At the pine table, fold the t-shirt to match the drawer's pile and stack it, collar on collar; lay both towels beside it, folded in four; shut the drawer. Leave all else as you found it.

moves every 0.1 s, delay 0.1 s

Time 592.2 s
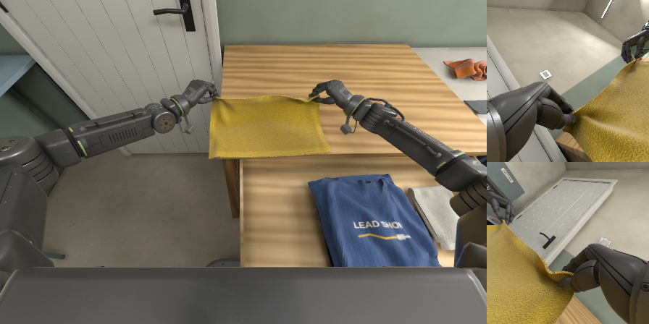C558 R560605378448561559459421546001t513529606i519543606m502542607r489538602l476540592e612581273 L478605379553562558459579455000t512467605i517457606m504459606r489462602l477460592e399574289 E500557

hold
hold
R500499499
R500499500 L499499501
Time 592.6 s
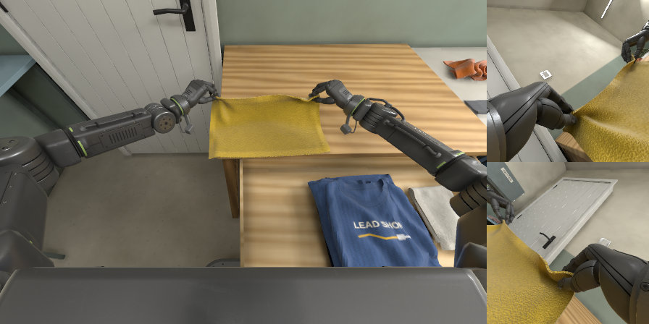C558 R560605378448561559459421546001t513529606i519543606m502542607r489538602l476540592e612580273 L478605379553562558458579455000t512467605i517457606m504459606r489462602l477460592e399574289 E500557

R500498501 L499498505
R500497503 L500497509
R500497504 L500497511
R500496501 L500496507
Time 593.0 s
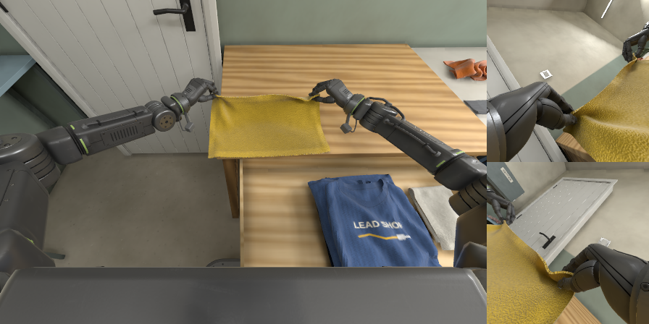C558 R560605379448561559459421546001t513529606i519543606m502542607r489538602l476540592e612580274 L478605381553561558459579455000t512467605i517457606m504459606r489462602l477460592e400573290 E500557

R500492493499500499500 L499492495e497497499
R500488486 L499489482499499501500e488502489
R500486481 L499486473
R499486477499500499500 L500486469499500501500
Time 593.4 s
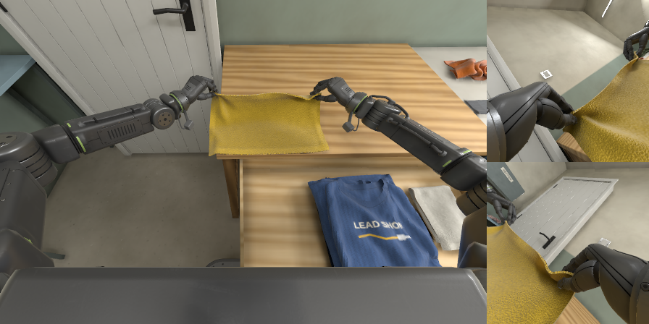C558 R560602377448562558459422547001t513529606i519543606m502542607r489538602l476540592e613579273 L477602379553562558458578454000t512467605i517457606m504459606r489462602l477460592e399572290 E500557

R499490474 L501490469
R500493472499500499500 L501493469499501501500
R500496470 L501495468
R500498470 L501497468
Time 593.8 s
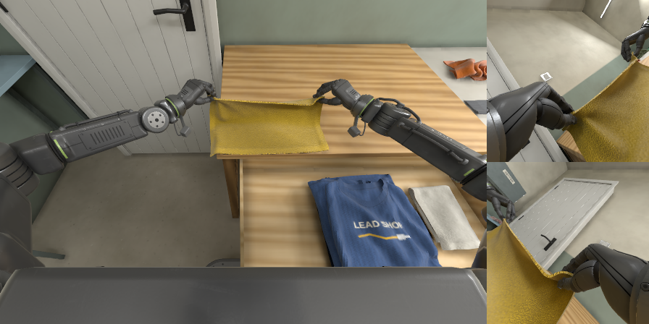C558 R560599369449564558458423548001t513529606i519543606m502542607r489538602l476540592e618576267 L477599370552563557458577453000t512467605i517457606m504459606r489462602l477460592e393572284 E500557

R499503469 L500502468500500500500
R499507469501499501500 L500507468501500499500
R500510468502499502500 L500510469502500498500
R500512469 L500513470502500498500
